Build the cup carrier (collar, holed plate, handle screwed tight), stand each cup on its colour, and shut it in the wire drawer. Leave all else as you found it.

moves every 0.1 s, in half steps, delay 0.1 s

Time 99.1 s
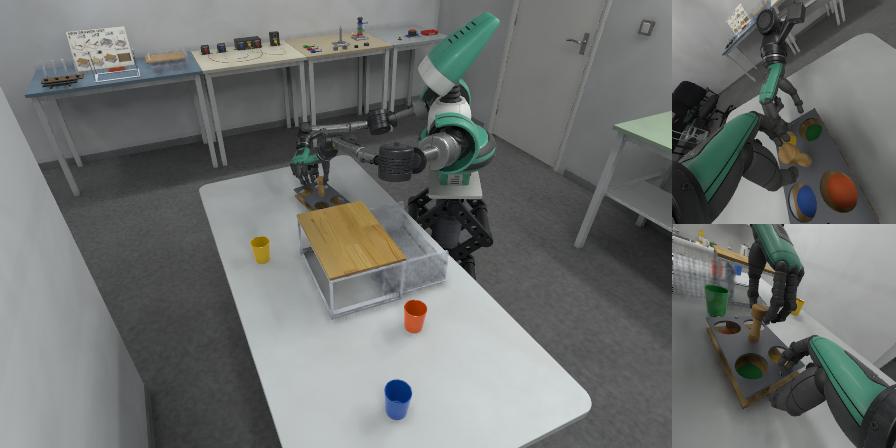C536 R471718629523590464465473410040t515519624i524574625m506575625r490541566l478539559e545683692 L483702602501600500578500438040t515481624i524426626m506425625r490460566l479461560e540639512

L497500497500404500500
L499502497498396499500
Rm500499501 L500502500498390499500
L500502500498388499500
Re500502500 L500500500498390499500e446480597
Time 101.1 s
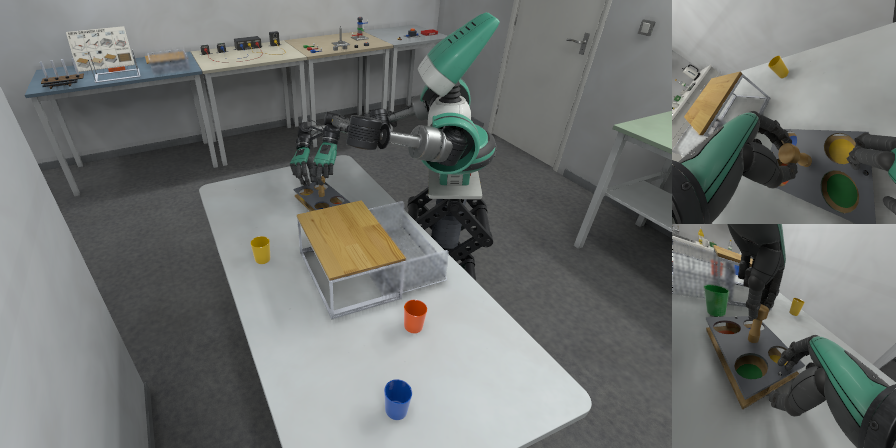C536 R471718629523590464465473410040t515519624i524574625m506574625r490541566l478539559e545684692 L485702602500600500535500594027t515476625i524433626m506434625r490460566l479461560e521632550

L500500500501530498500m500505500
Rm499499501 L498500499500556500500t500496499i500503499m500500499e514486463
L496502499500584500500t501488498i499507499m500503498r500500498l500500498
L496500499500600500500t501484496i499509498m500505497r500500497l501500497e533486425
L496500499502604501500t501486497
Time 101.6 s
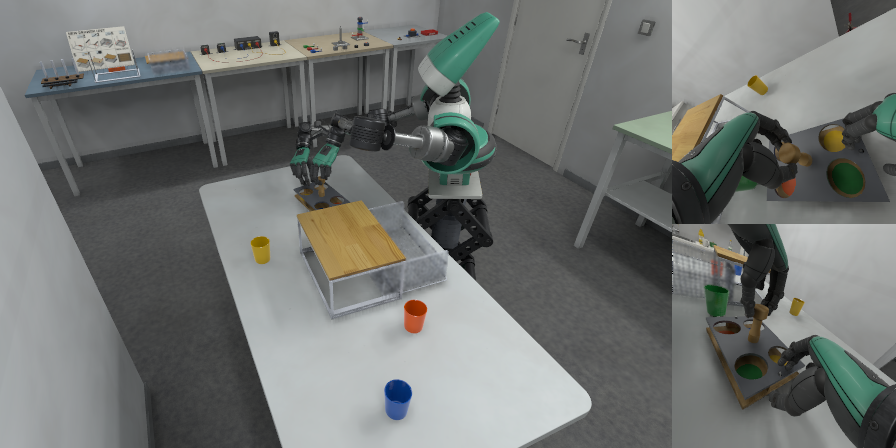C536 R471718629523590464465473410040t515519624i524574625m506574625r490541566l478539559e545683692 L484702602500600500582500558024t515474624i524433625m506437625r490460564l479461558e525629538

L496500499502606501500t501485496i499509498m500506498r500500497l501499497
L497500501500606500500t501485496i498510498r500500497e549522410
L497500501500606500500t502483495i498511497m500507497l500500498
L497500501500606500500r500500497l500500498e548522435
L497500501502598501500l500500498
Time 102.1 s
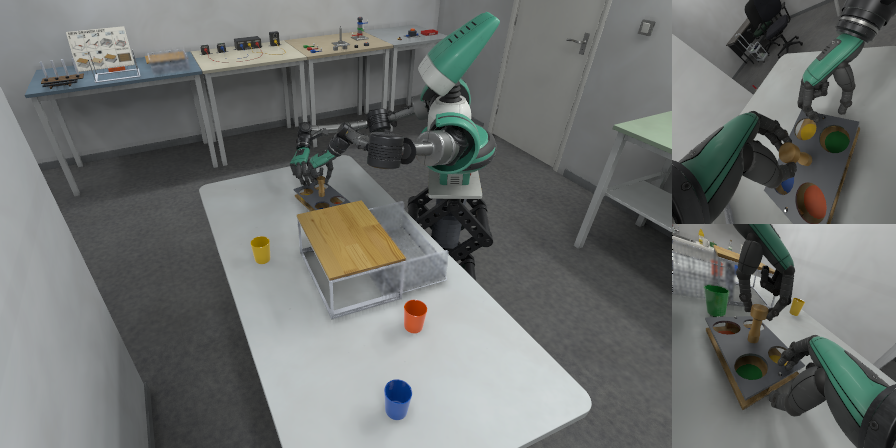C536 R471718629523590464465473410040t515519624i524574625m506574625r490541566l478539559e545683692 L484702602500600500597500474023t515473624i524433626m506437625r490460561l479460555e538634516

L497500503503588499500r500499497l500499498
R501512503 L497498503503582499500
L497498503501580498500
Rm499500501 L497498501500580500500r499499499l500499499
L499498502500582500500
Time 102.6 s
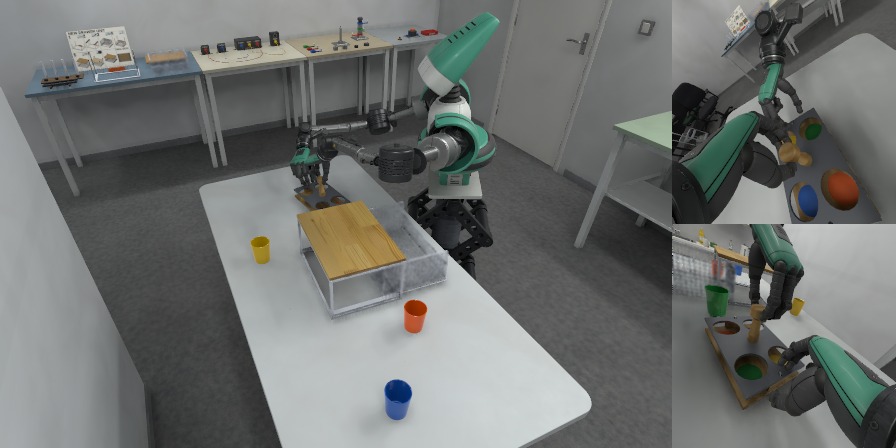C536 R471718629523590464465473410040t515519624i524574625m506574625r490541566l478539559e545684692 L483702602500600500550500413023t515473624i524433626m506437625r490459558l479460552e539640513

L499498502500588500500
R500512500 L499498502500596500500t501483495r500499499l500499499
L499498502502602501500e450514558
L501498503502606501500
Rm499499501 L501498503500608500500
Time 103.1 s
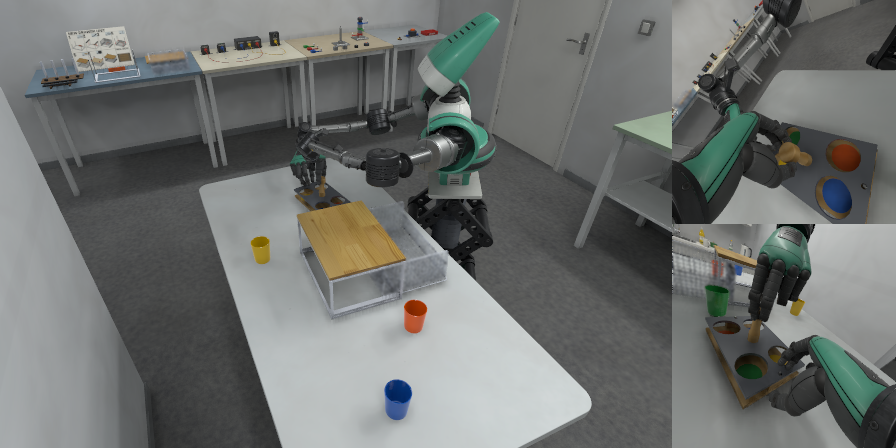C536 R471718629523590464465473410040t515519624i524574625m506575625r490541566l478539559e545683692 L483702603500600501458500409023t515473624i524433626m506437625r490458556l478458551e528645525

Rm499498501 L501498503500606500500e452510589
L502498501500606500500
L502498501497606501500e468496591
L502498501497606501500
L501498498497594501500
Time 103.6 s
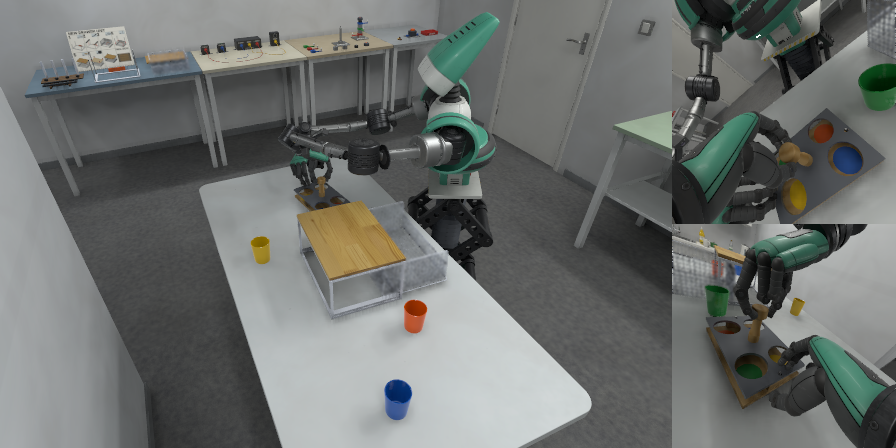C536 R471718629523590464465473410040t515519624i524574625m506575625r490541566l478539559e545683692 L484702603500600501403500474023t515473624i524433626m506437625r490458556l478458551e518647548

L501498498500554500500e493492536
L498498499500518500500
hold
hold
hold
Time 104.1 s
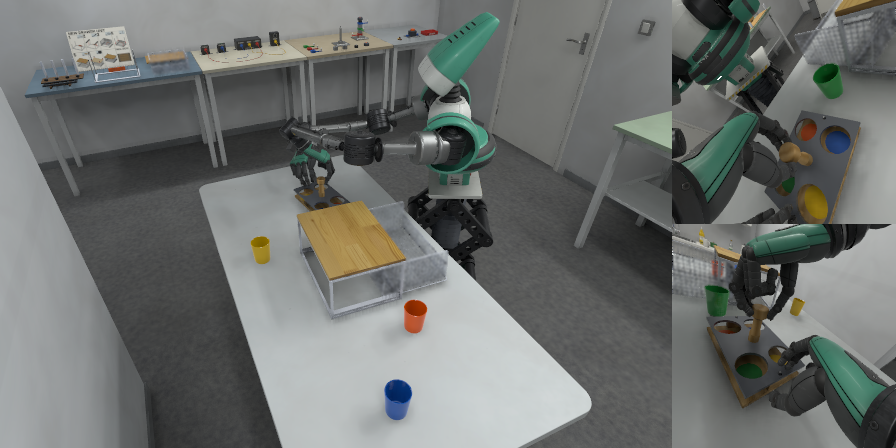C536 R471718629523590464465473410040t515519624i524574625m506575625r490541566l478539559e545683692 L484702603500600501400500508023t515473624i524433626m507437625r490458556l478458551e517646553

hold
Rm499497500 L498496499
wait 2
Lt501485496m499506498r500499500
L501498498500490500500t500493499i499505499m500503499
L498498499500452500500t500501500i500499500m501500500r500501500
L496498499500414500500m501499500r500501500e515502437
